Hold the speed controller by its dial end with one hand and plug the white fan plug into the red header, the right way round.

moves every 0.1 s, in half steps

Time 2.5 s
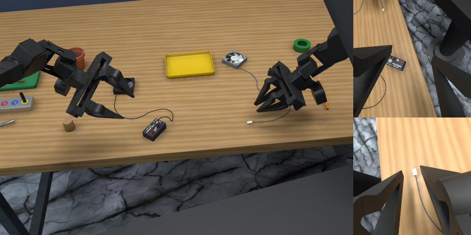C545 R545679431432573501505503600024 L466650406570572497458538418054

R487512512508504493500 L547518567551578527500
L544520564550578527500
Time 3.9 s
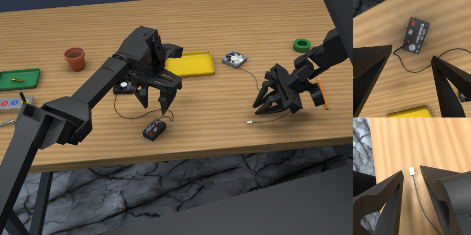C545 R544681431434575502506502600024 L478675426500600493418504557054

hold
hold
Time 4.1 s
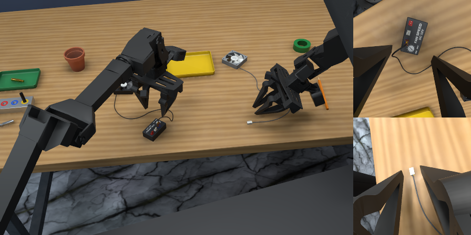C545 R544681431434575502506502600024 L477676426498600494419502559054

hold
R491492506504500503495 L503482507504502499500
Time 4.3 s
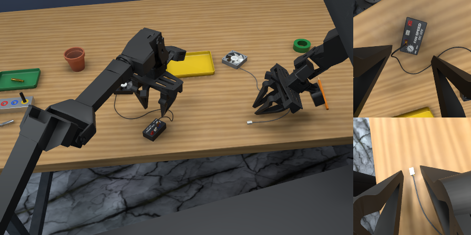C545 R544681431434575502506502600024 L477676427497600494419502559054

R488496508 L505480505
R486502507506498501500 L505480505505502497500
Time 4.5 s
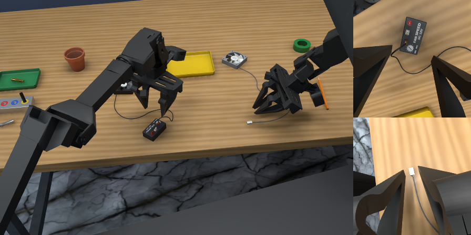C545 R544682431434575502505502600019 L477676427497600494420502559054

R483510505 L505492503
R481516502 L505506503507500497500
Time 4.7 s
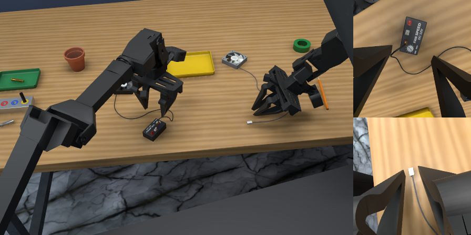C545 R544683431434575503505501600019 L477677427497600494420502559054

R482520500504498501500 L506518501
R483520503 L506520501509500496500
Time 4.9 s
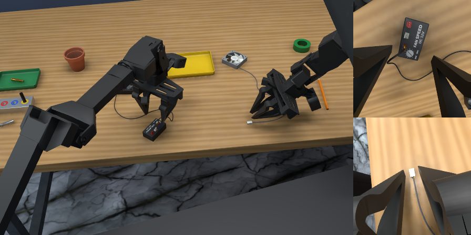C545 R543686430434575502504500600019 L477682426497600493420501559054

R487516503 L506524499507500495500
R491508506 L506524501507500497500
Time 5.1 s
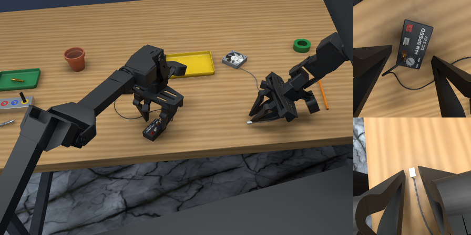C545 R542688430435576502504500600019 L477688425497600493420502559054

R492502507 L505510503
L505500505
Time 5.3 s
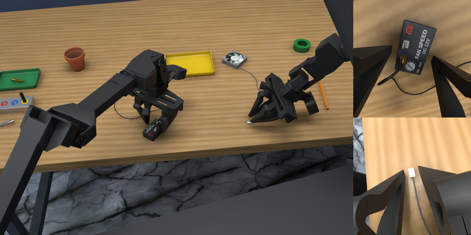C545 R542689430434575502504500600019 L477690425497600493420501559054

hold
R493492505502500500500 L505486505
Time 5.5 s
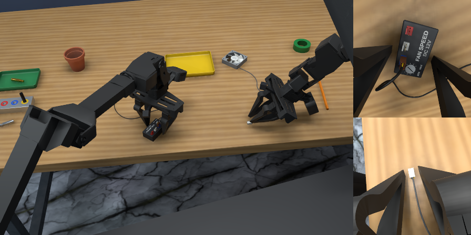C545 R542689430434575503504500600019 L477691425497600494420501559054

hold
hold
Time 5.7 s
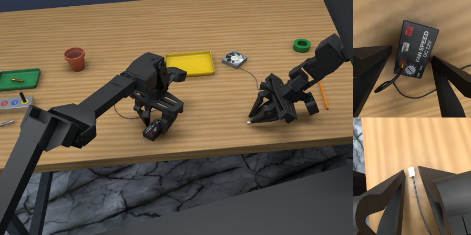C545 R543689430435576502504500600019 L477692425497600494420501559054

R493494505
R493496505
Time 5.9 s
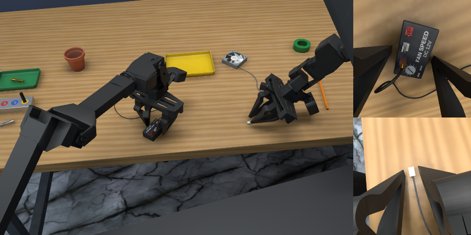C545 R543689430435576502504500600019 L477692425497600494420501559054

R493502505 L505474505
R493504505 L507470506507500497500
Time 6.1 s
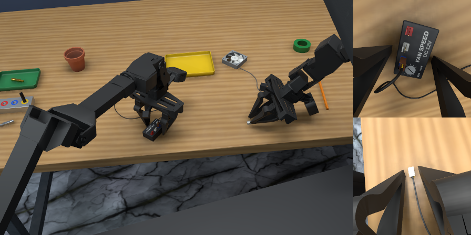C545 R542690430435576502504500600019 L477692425497600494420501559054

R495506503 L507468508509500496500
R495502503500502500500 L509464508
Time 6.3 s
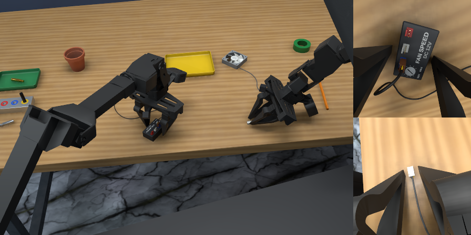C545 R542691430435576502504500600019 L477692425497600494420501559054

hold
hold
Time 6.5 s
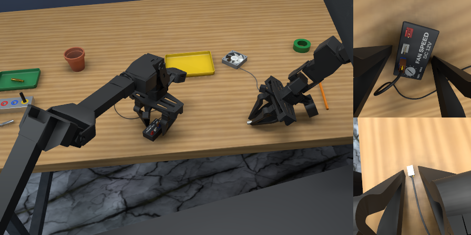C545 R543691430435576502505501600019 L477692425497600494420501559054

R493494503
hold
R493494503502500502481 L509462508507500495460
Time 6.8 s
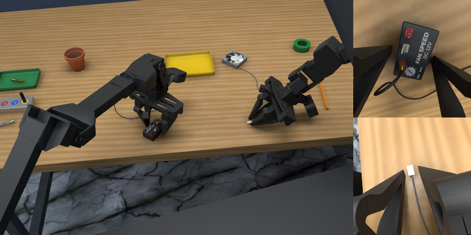C545 R543691430435576502504501600019 L477692425497600494420501559054

L509462508507500495460
L508462510507500495461
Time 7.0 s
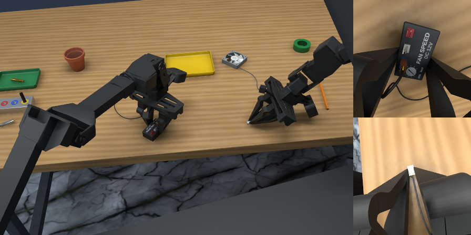C545 R542691430435576502504501600007 L477692425497600494420501559034

R495494505
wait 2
R492472509513490507500 L512468509505494497500
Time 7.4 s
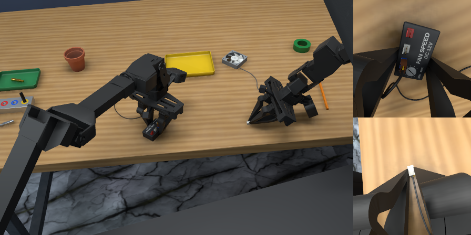C545 R542691430435576502504501600007 L477692425497600494420501559034

R487450512524478511500 L517472508503488496500
R485428513537460516500 L521474506501476496500
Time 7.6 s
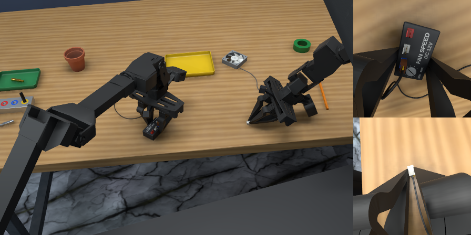C545 R542691430435576502499497600007 L477691425497600494418501557034

R483412513545446520500 L526482501500466498500
R481408510555436522500 L529484500500458498500
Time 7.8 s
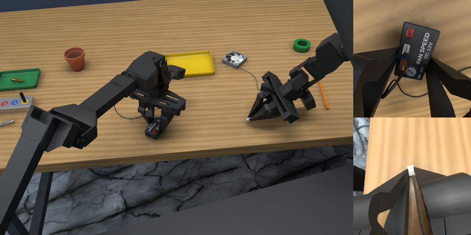C545 R542686430432573500485486598007 L478691425498600493413501549034

R480410510559430523500 L531480498501454496500
R478412510563428523500 L531472496503454495500
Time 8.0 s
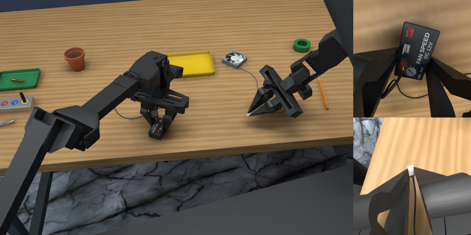C545 R541682430429570497467471590007 L480691425498600492407501537034

R476416509563428523500 L529464498506452493500
R476426507561428523500 L529464498506452493500
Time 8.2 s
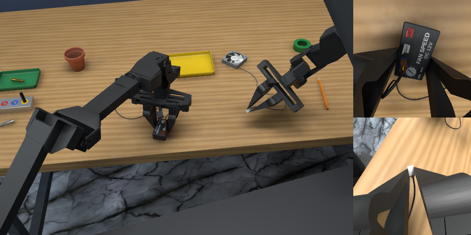C545 R540678430427568494455459579007 L481691424499600492404502527034

R474438505561428523500 L529466498506452493500
R474444505561428523500 L531462498506452493500
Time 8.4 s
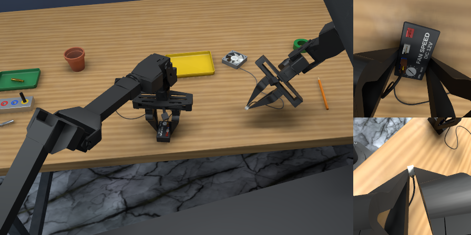C545 R538674429425565488441442555007 L483692423501600491400502510034

R472446504560428525500 L531460498506452493500
R473452502560428525500 L533460499506452493500
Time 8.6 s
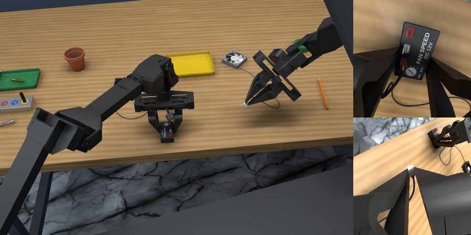C545 R536670429424562483436430531007 L484692422502600491400502495034

R471454500560426525500 L535460499506454493500
R471458500560426527500 L535460499506454493500
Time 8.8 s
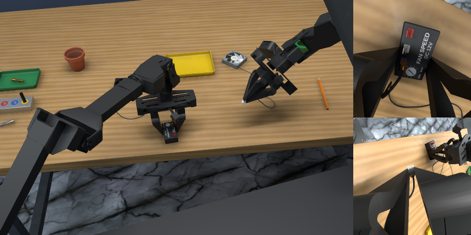C545 R534667429424561477437423505007 L486692422504600491402502481034

R469460500560426527500 L537460500506454493500
R470464498557426528500 L537460500506452493500
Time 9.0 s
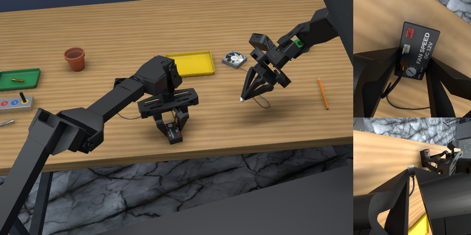C545 R533665429425560471444420479007 L488692421505600492406502467034

R470466496557426530500 L537460500506452493500
R471470494557426532500 L537460500506452493500
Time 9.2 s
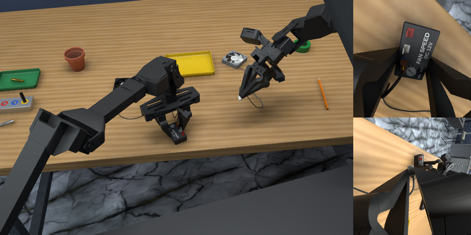C545 R531664428427559465457421456007 L490692421506600492411502454034

R471474494557426532500 L537462500506454493500
R473476494554426534500 L537464500506454493500
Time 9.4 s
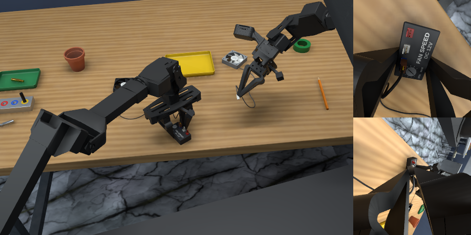C545 R529662428430559460475427437007 L491692421508599493419502442034

R473478492554424534500 L539468498505454495500
R475482493552424535500 L546470497503454495500
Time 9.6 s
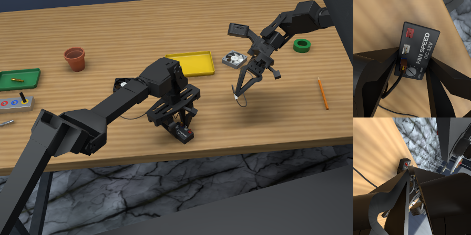C545 R527662427434559454496436423007 L493692421508599495428502430034

R475484493551424537500 L547470498504454493500
R477488491549422539500 L542472503505458495500
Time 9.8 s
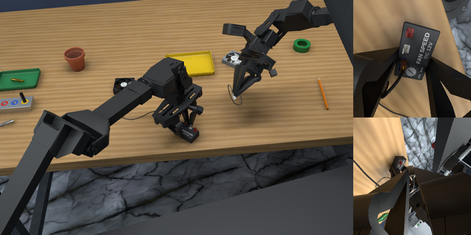C545 R526662426439560449519449416007 L496691420510599496438503421034

R479492492547422539500 L530480504505462495500
R482496490545422540500 L523480507505472497500
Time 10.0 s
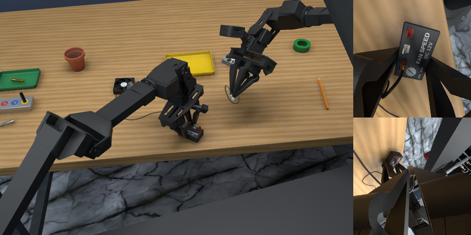C545 R524662426444561444543464417007 L498690419510599497448502415034

R484498490543424540500 L519480508505480497500
R486498491537428538500 L515480507
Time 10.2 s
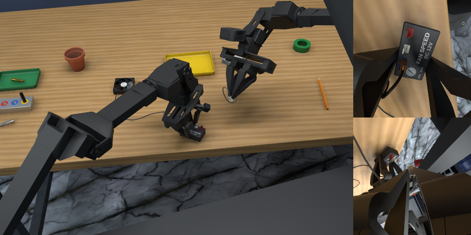C545 R523663425450562440563479425007 L499690420511599498454503411034

R488498491530436533500 L511480506505494497510
R491498494523450527500 L509480506505498497509
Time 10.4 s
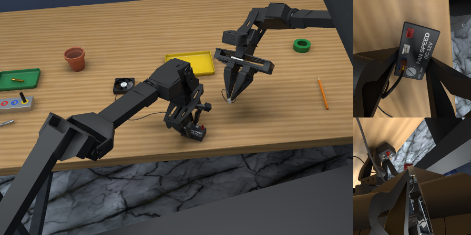C545 R523664424456563437578492438007 L500690420511599498456503410042

R493494496516464520500
R494492499511478515500
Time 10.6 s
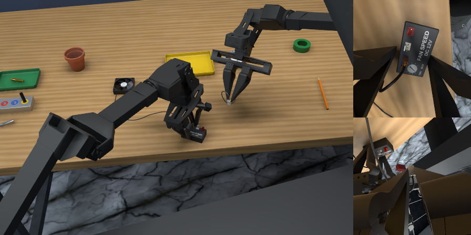C545 R523665423460564435585500447007 L500690420511599498456503410043

R494488501
hold
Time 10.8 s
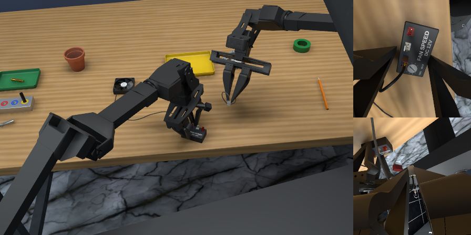C545 R523665423461564434587502451007 L500690420511599498456503410043

hold
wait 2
L507468508504500491500
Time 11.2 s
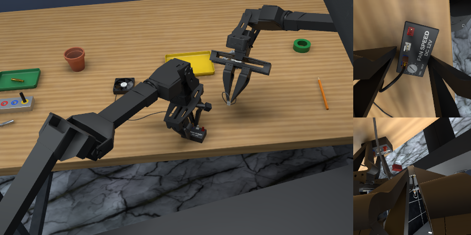C545 R523665423461564434587503451007 L500690420511599498456503410043

L506456509501502484500
L504452511499500475500
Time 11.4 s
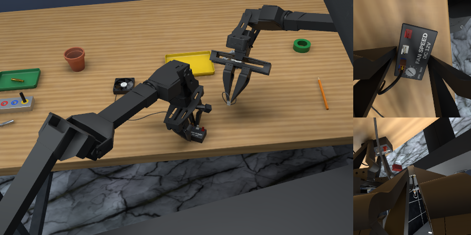C545 R523665423461564434587503451007 L500692419513599496455502411043

L501444515496498469500
L500442518495496464500
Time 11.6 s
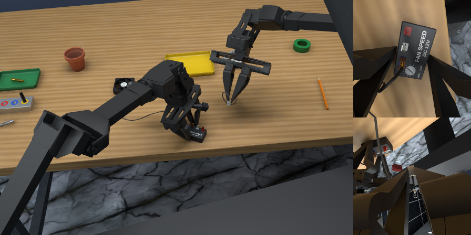C545 R523665423461564434587503451007 L500691419520598493456503410043

L503444517493498464500
L503446515494498462500
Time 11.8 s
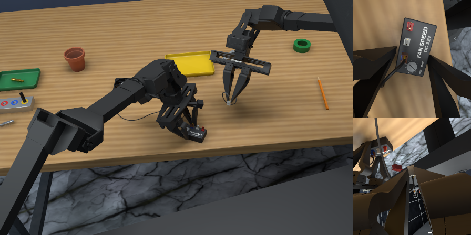C545 R523665423461564434587503451007 L499691420528595489456503410043

L503450513494498462500
L504460509491496463500
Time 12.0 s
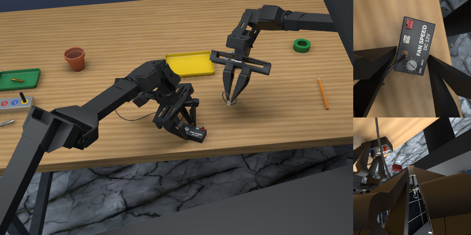C545 R523665423461564434587503451007 L499691419537592485457503410043

L500472508489496465500
L501474506488496469500
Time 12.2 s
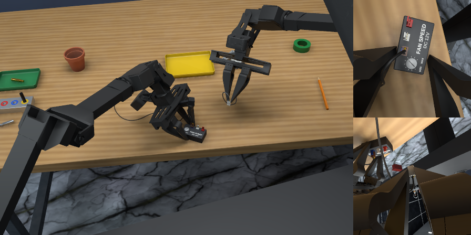C545 R523665423461564434587503451007 L499691419543589482458502410043

L501474504490498471500
L501478504490498478500
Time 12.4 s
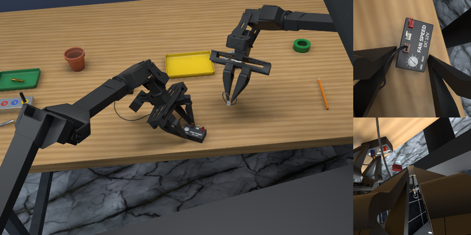C545 R523665423461564434587503451007 L499689420551584480458503409043

L502482500494498482500
hold
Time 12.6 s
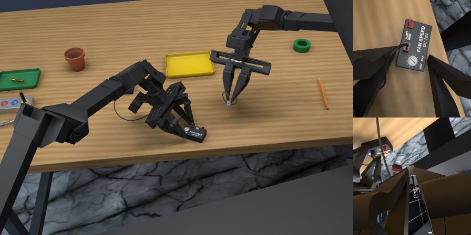C545 R523665423461564434587503451007 L499689420554581478459502409043

hold
hold
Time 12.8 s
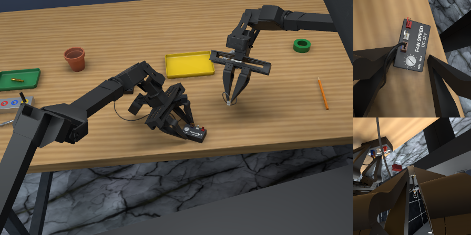C545 R523665423461564434587503451007 L499690419555580477459502409043

hold
L501484506503500496460
L501484506503500496460
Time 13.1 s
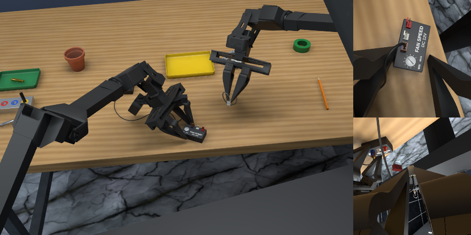C545 R523665423461564434587503451007 L499690419555580477459502409037

L501484506503500496462
hold
hold
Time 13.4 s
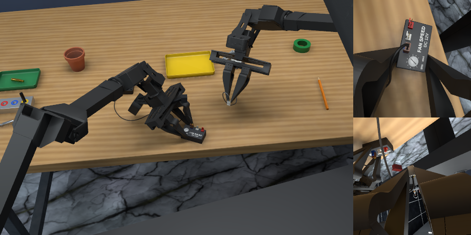C545 R523665423461564434587503451007 L499690419555580477459502409034

hold
R478484497505496505500
R458484493507494506500
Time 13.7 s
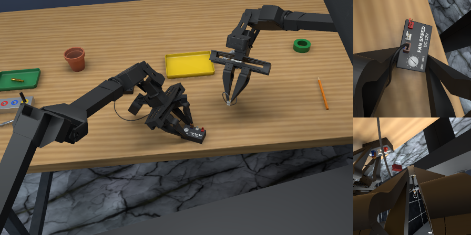C545 R522665424461564434587503451007 L499690419555580477459502409034

R430486483509492508500
R408490472506490509500
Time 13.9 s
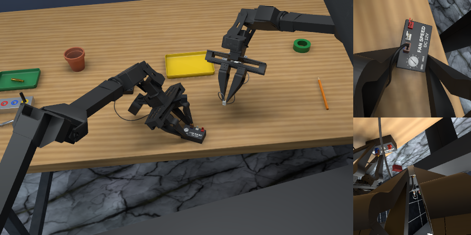C545 R518665423461565435588505452007 L499690419555580477459502409034

R402500469
R410508471499496506500
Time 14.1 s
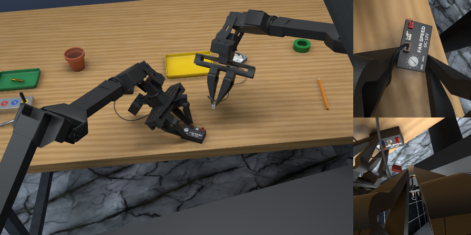C545 R511666421462565435589506455007 L499690419555580477459502409034

R435514478496500501500
R461514490492502498500
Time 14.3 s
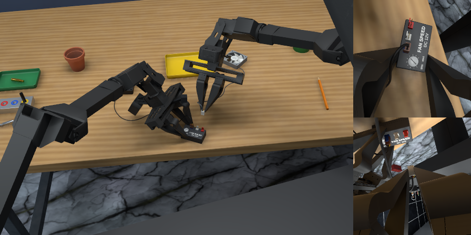C545 R505669418463565434589505455007 L499690419555580477459502409034

R480506498
hold
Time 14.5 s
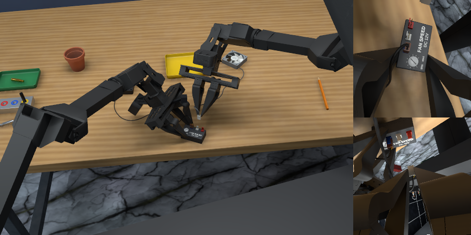C545 R503671417463564432589503454007 L499690419555580477459502409034

hold
hold
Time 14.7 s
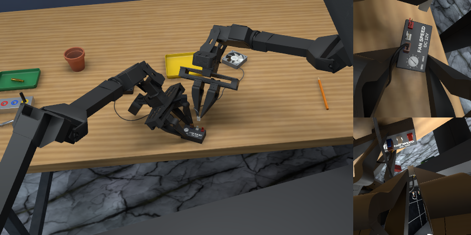C545 R503672418463564432589502454007 L499690419555580477459502409034

R496484501501502504500
R498488502
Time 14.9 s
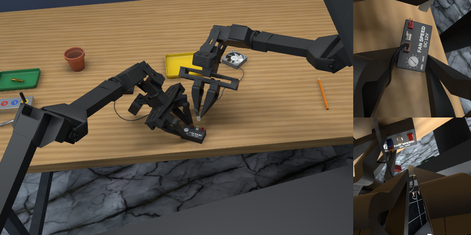C545 R503672418463564432589502454007 L499690419555580477459502409034

R502496502
R505498503501504504500
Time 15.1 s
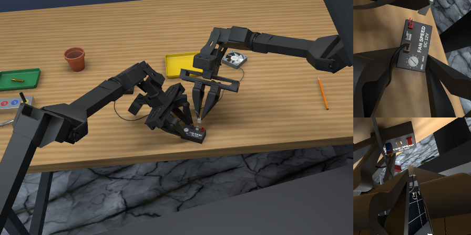C545 R504673417463563432589502454007 L499690419555580477459502409034

R505498505
R505494507
